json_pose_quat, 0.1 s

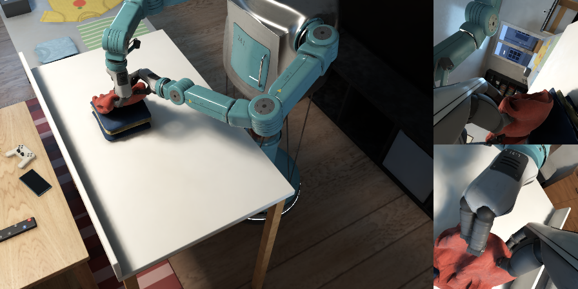R 596 -121 173, 12 -54 -83, 14 84 -53, 4, tips 17 39 123, 21 59 125, 3 58 124. L 532 -113 170, 44 -48 -76, 1 85 -53, 4, tips 14 -41 122, 19 -60 125, 5 -60 125. Base. Camera 970 911 1171, -40 -51 -76, -81 59 3
{"right": {"position": [0.596, -0.121, 0.173], "rotation": [0.078, 0.049, 0.956, -0.280], "gripper": 0.004, "thumb": [0.017, 0.039, 0.123], "index": [0.021, 0.059, 0.125], "middle": [0.003, 0.058, 0.124]}, "left": {"position": [0.532, -0.113, 0.170], "rotation": [0.221, -0.058, 0.935, -0.270], "gripper": 0.004, "thumb": [0.014, -0.041, 0.122], "index": [0.019, -0.060, 0.125], "middle": [0.005, -0.060, 0.125]}, "base": [0.000, 0.000, 0.000]}

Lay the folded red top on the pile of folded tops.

{"right": {"position": [0.597, -0.113, 0.170], "rotation": [0.082, 0.045, 0.953, -0.288], "gripper": 0.000, "thumb": [0.021, 0.075, 0.104], "index": [0.019, 0.034, 0.114], "middle": [0.004, 0.047, 0.119]}, "left": {"position": [0.534, -0.104, 0.167], "rotation": [0.219, -0.061, 0.934, -0.275], "gripper": 0.000, "thumb": [0.020, -0.073, 0.104], "index": [0.020, -0.036, 0.113], "middle": [0.005, -0.046, 0.119]}}
